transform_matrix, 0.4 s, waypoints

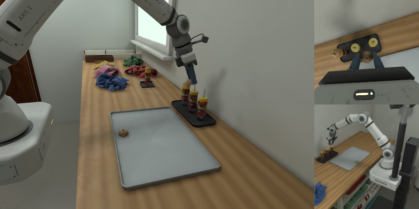R 733 88 185, 36 -9 -93, -21 -98 1, 37. Base. Camera 334 -575 412, 31 85 -42, 94 -33 4
matrix: 0.908 -0.213 0.361 0.733 -0.193 -0.977 -0.092 0.088 0.372 0.014 -0.928 0.185; gripper: 0.037
base: 0.000 0.000 0.000

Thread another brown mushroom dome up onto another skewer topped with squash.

matrix: 0.925 0.021 0.378 0.776 0.025 -1.000 -0.007 0.128 0.378 0.016 -0.926 0.184; gripper: 0.034
